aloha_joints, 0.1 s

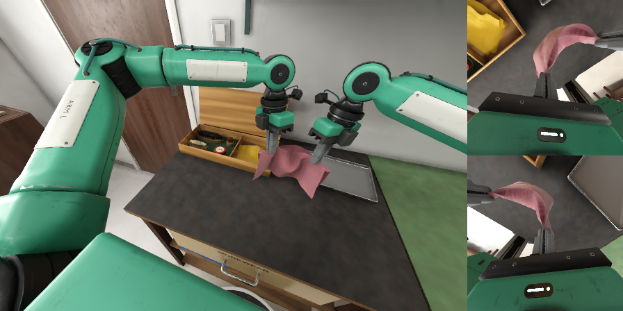R joints 97 31 -78 103 108 -99 32, 520 -75 214, -12 13 -98, 67 -72 -18, 2. L joints 114 28 -100 101 120 -83 25, 522 52 216, -12 -13 -98, -69 -70 18, 2. Torso joints 504. Camera 134 29 522, 70 26 -67, 35 -94 0
[1.992, 0.493, -1.743, 1.764, 2.094, -1.455, 0.440, 0.02, 1.688, 0.541, -1.357, 1.795, 1.884, -1.724, 0.562, 0.02, 0.504]

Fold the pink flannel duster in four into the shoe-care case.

[1.972, 0.575, -1.742, 1.726, 2.108, -1.456, 0.460, 0.00, 1.675, 0.450, -1.351, 1.683, 1.880, -1.671, 0.668, 0.00, 0.504]
